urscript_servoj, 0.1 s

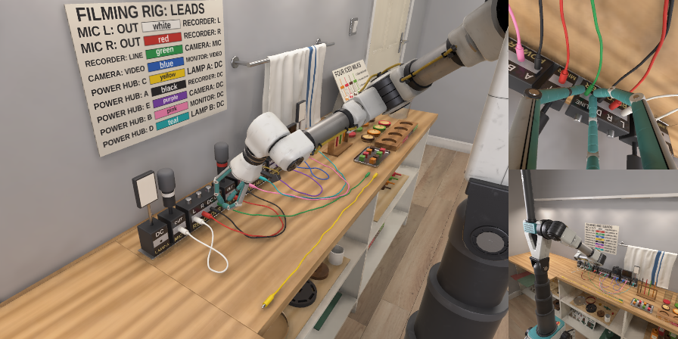R joints 49 32 -88 102 19 -73 -8, 608 -68 61, 52 -1 -86, 1 100 0, 11, tips 0 -23 198, 6 3 199, -5 2 199. Torso joints 465. Base. Camera 48 555 600, 52 -72 -46, -81 -59 0
servoj([0.8482, 0.5552, -1.5334, 1.7840, 0.3347, -1.2680, -0.1338])
rq_move(239)
set_thumb([0.000, -0.023, 0.198])
set_index([0.006, 0.003, 0.199])
set_middle([-0.005, 0.002, 0.199])
set_torso([0.465])
set_base([0.000, 0.000, 0.0000])

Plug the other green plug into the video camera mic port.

servoj([0.8522, 0.5941, -1.5230, 1.9002, 0.3625, -1.3701, -0.0762])
rq_move(240)
set_thumb([0.000, -0.024, 0.199])
set_index([0.005, 0.003, 0.200])
set_middle([-0.005, 0.003, 0.200])
set_base([0.000, 0.000, 0.0001])
